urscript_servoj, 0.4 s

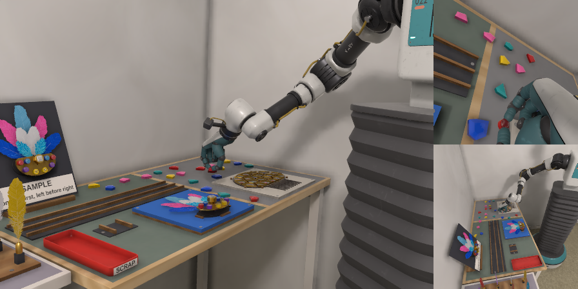R joints -33 59 97 12 -62 103, 266 -602 62, 0 -1 -100, 27 -96 1, 2, tips 18 34 106, 18 58 108, 6 44 67, -10 42 60, -22 41 54. Torso joints 452. Base. Camera 768 647 391, -38 -91 -18, -93 38 4
servoj([-0.5829, 1.0290, 1.6999, 0.2097, -1.0903, 1.7932])
rq_move(248)
set_thumb([0.018, 0.034, 0.106])
set_index([0.018, 0.058, 0.108])
set_middle([0.006, 0.044, 0.067])
set_ring([-0.010, 0.042, 0.060])
set_little([-0.022, 0.041, 0.054])
set_torso([0.452])
set_base([0.000, 0.000, 0.0000])

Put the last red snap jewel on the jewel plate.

servoj([-0.5748, 0.8806, 1.8726, 0.0624, -1.0804, 1.5345])
rq_move(255)
set_thumb([0.018, 0.036, 0.105])
set_index([0.018, 0.056, 0.107])
set_ring([-0.011, 0.042, 0.060])
set_little([-0.021, 0.041, 0.054])
set_base([0.000, 0.000, -0.0006])
